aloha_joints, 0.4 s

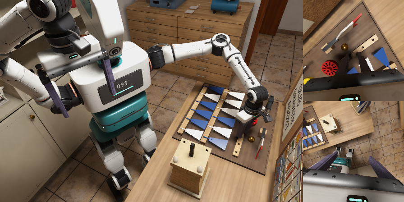R joints 166 23 -124 73 -27 115 -136, 331 -171 516, 0 0 -100, 0 -100 0, 128. L joints 107 61 -123 83 101 -74 14, 492 430 50, 0 0 -100, -7 -100 0, 34. Torso joints 377. Base. Camera 776 -234 888, -62 36 -69, 56 82 -8
[1.866, 1.056, -2.141, 1.448, 1.758, -1.286, 0.249, 0.27, 2.892, 0.401, -2.159, 1.283, -0.476, 2.008, -2.382, 1.00, 0.377, 0.000, 0.000, 0.000]

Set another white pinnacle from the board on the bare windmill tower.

[1.830, 1.052, -2.141, 1.441, 1.750, -1.251, 0.250, 0.27, 2.891, 0.400, -2.159, 1.282, -0.476, 2.008, -2.382, 1.00, 0.377, 0.000, 0.000, 0.000]
